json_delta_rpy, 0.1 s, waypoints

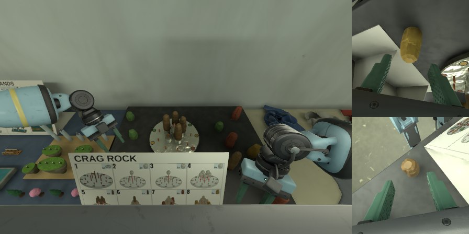R 204 -215 129, -44 21 -87, 41 91 1, 50. L 408 255 109, -32 -38 -87, 78 -63 -1, 56. Base. Head 0 46. Camera 128 0 566, 70 0 -72, 0 -100 0

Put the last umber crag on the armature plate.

{"right": {"position": {"x": -18.7, "y": 9.4, "z": -28.7}, "rotation": {"roll": -0.1, "pitch": 0.0, "yaw": -0.4}, "grip": 0.38}, "left": {"position": {"x": -0.1, "y": -0.5, "z": -0.4}, "rotation": {"roll": 0.3, "pitch": -0.3, "yaw": -0.8}}, "base": {"forward": 0.5, "left": -0.2, "turn_left": 0.0}, "head": {"pan": 0.2, "tilt": -0.2}}
